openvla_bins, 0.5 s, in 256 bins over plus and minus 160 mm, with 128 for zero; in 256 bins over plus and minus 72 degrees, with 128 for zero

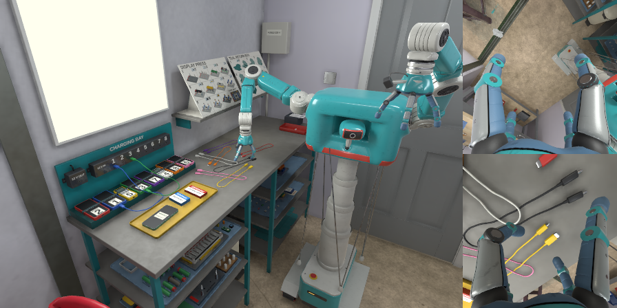R 78 9 1571, 2 91 42, 80 24 -55, 66, tips 0 -39 120, 91 0 113, 0 41 122, -95 0 110. L 494 -99 795, 1 91 42, -83 -23 50, 126, tips 0 73 123, 73 0 123, 0 -73 123, -73 0 123. Base. Camera 741, -2 -91 -42

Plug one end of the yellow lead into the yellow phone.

127 135 134 128 128 128 153 128 128 128 128 128 128 128 128 128 128 128 128 128 128 128 128 128 128 255 128 128 128 128 128 128 128 128 128 128 128 128 128 128 128
